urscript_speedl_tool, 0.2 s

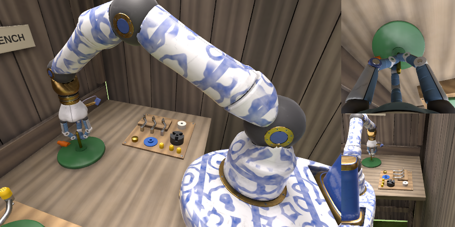R -320 432 526, -2 100 0, 33 1 -94, 0, tips 0 -4 144, 8 0 144, -10 -5 144. Base. Camera 506, 2 52 85, 100 -3 0

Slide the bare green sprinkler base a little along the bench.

speedl(in_tool([0.016, 0.016, 0.035, -0.02, 0.03, -0.06]), a=5)
rq_move(255)
set_thumb([0.000, -0.129, 0.085])
set_index([0.128, 0.073, 0.129])
set_middle([-0.126, 0.076, 0.130])
set_base([0.000, 0.000, 0.00])
